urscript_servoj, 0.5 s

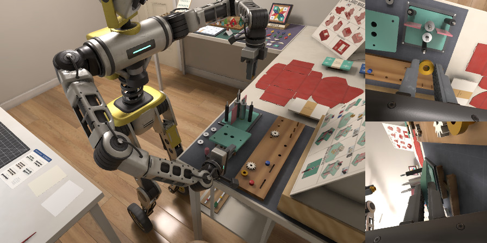R joints 64 15 -112 60 12 47 139, 438 96 56, -11 98 -18, 2 -18 -98, 8. L joints 108 76 -100 121 -83 94 51, 354 319 244, 0 0 -100, -12 99 0, 23. Torso joints 452. Base. Camera 763 -420 715, -57 50 -65, 71 70 -8
servoj([1.1145, 0.2569, -1.9551, 1.0429, 0.2121, 0.8156, 2.4231]) # right
rq_move(237) # right
servoj([1.8902, 1.3325, -1.7518, 2.1173, -1.4419, 1.6445, 0.8986]) # left
rq_move(202) # left
set_torso([0.452])
set_base([0.000, 0.000, 0.0000])

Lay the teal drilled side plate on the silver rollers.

servoj([1.2195, 0.3677, -1.8669, 1.3032, 0.2675, 0.7520, 2.4655]) # right
rq_move(255) # right
servoj([1.8902, 1.3333, -1.7517, 2.1179, -1.4421, 1.6443, 0.8985]) # left
rq_move(255) # left
set_base([0.000, 0.000, 0.0001])
